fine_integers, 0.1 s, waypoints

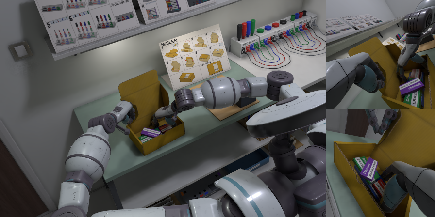R 786 116 823, 1 -1 -100, 87 50 1, 107, tips 21 -6 153, 30 122 154, 6 121 154. L 814 276 960, 36 -30 -89, -62 63 -46, 0, tips 21 -50 152, 30 -65 155, 6 -63 154. Base. Camera -228 524 1879, 71 -29 -64, -46 -88 -11
78581,11615,82251,15699,27086,0,10713,2140,-590,15264,3008,12181,15443,565,12145,15445,81437,27636,95967,-10971,26340,-6251,0,2054,-4977,15242,2986,-6455,15461,600,-6281,15398,0,0,0

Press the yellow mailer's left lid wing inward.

78650,11598,81533,15765,27283,-399,10948,2132,-594,15260,3010,12250,15441,575,12514,15541,82793,25512,95984,-11894,24903,-6492,0,2154,-5176,15242,2972,-6245,15386,601,-6329,15410,17,-57,2
